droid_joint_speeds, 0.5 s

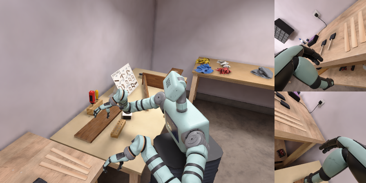R joints 56 42 -6 127 86 -140 93, 544 -212 1015, 26 -1 -97, 97 0 26, 72, tips 12 -3 104, 18 82 105, 3 82 105. L joints 68 71 -31 128 83 -106 96, 543 225 1010, 26 0 -97, -97 0 -26, 48, tips 13 -9 104, 18 -69 105, 4 -70 105. Torso joints 168. Base. Camera 632 866 1787, -26 -84 -47, -96 27 4

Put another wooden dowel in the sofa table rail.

[0.01, 0.00, -0.01, 0.01, 0.01, -0.01, 0.02, 0.10, 0.000, 0.000, 0.000, 0.000, 0.000, 0.000, 0.000, 0.000, 0.000, -0.01, 0.01, 0.01, 0.01, 0.00, 0.01, 0.00, 0.40, 0.000, 0.000, 0.000, 0.000, 0.000, 0.000, 0.000, 0.000, 0.000, 0.000, -0.093, -0.156, -0.336]
